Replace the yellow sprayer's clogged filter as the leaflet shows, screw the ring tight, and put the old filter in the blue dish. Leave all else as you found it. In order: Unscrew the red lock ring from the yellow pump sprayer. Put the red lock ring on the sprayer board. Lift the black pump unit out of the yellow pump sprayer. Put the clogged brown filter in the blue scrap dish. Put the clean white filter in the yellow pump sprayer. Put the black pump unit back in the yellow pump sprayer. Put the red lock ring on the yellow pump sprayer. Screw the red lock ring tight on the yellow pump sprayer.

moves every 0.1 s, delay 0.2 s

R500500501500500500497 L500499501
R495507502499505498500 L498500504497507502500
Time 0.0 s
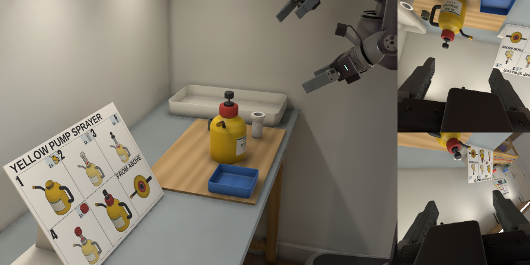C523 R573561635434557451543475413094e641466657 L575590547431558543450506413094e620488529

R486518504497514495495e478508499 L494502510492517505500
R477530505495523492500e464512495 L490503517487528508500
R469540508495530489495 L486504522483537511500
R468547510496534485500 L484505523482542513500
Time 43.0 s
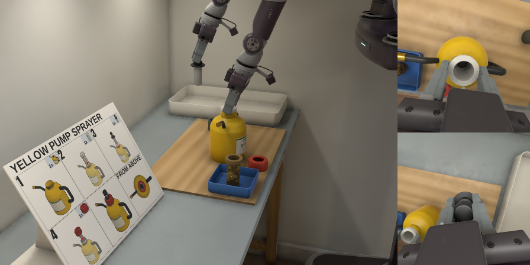C523 R498601648465594499496500600029e580513651 L524628599469595510531500595061e574512583

hold
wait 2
R508498487502493499500 L506488498499501499500
R516498473504485499500 L512478494498502498500
R522496460505478499500 L523476483496505496500
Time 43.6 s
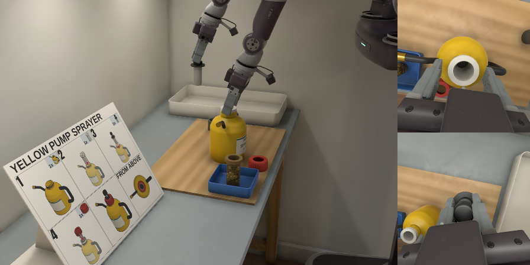C523 R499601646466594498492499600029e580513650 L524627599470595510532500595070e575510583

R527496452505474498500 L533482472495507494503
R527496450504472498500 L537494465494508492500
R526497451501471498500 L536509465494508492500
R525497453498471498500 L529526471495508491500
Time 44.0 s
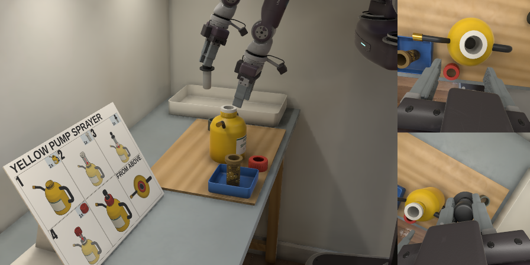C523 R509600627469595493457492590029e584506641 L536619589478597506541504591073e579500578

R525498454496471498500 L522539479496510491503
R524501456495471498500 L514546488496512491500
R523505459495473498500 L509549493496513492500
R518507468495479499500 L506549497497512493500
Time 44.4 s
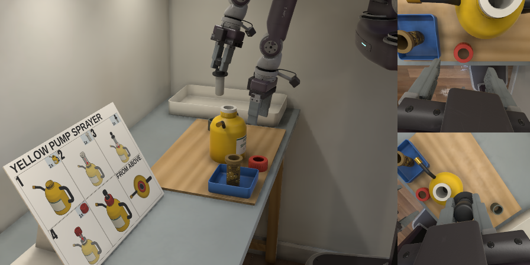C523 R519599608477595478423496564029e587504635 L546635579491600502554503584076e573511574

R513506479496486499500 L504546499498510495500
R508504490498492499500 L502537501499506497500
R503501498499497500500 L502525501
L501512501
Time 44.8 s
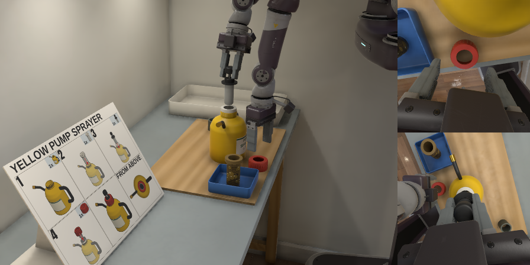C523 R524602597485594469411500545029e587506632 L547654578501600499566500575076e568530575

hold
hold
hold
R501502501 L500511501
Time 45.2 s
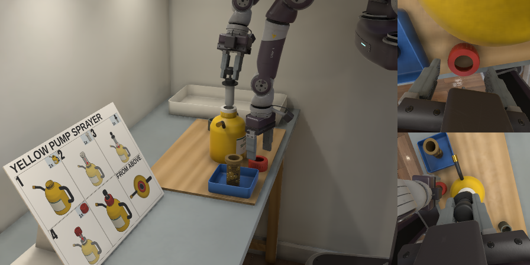C523 R524602597484594469411500545029e587507633 L547658578500600499566500575076e568533575

R501506501 L499523502501500500495
R500510501 L500526501
R501513500 L500520500
R502520500 L501511501
